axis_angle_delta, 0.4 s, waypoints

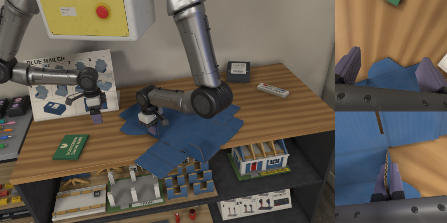R 88 -77 44, 0 -1 -100, -91 42 0, 2. L 71 161 112, 0 0 -100, 90 44 0, 94. Base. Camera -807 -489 824, 77 29 -58, 29 -95 -9

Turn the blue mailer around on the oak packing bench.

right position: 10.7 8.7 0.1; rotation: 0.01 -0.01 -1.00 25.9; gripper: 0.0
left position: 0.0 0.0 0.0
